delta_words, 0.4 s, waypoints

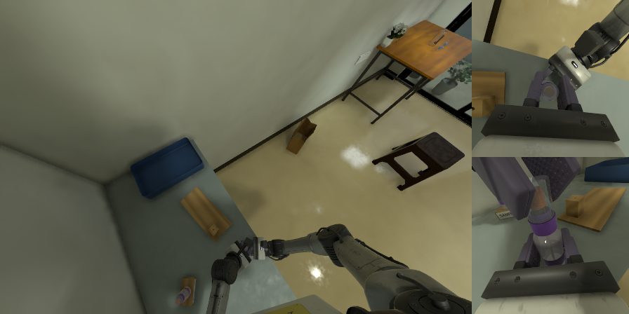R 36 932 -39, -100 8 3, 3 0 100, 38. L 46 851 -34, 50 76 41, 63 0 -77, 28. Base. Camera 986, 0 90 44, 100 0 0

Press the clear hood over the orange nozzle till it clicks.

R right 1 down 2 tipright 1 open 20 L down 1 tipaway 0 open 26 B500500500
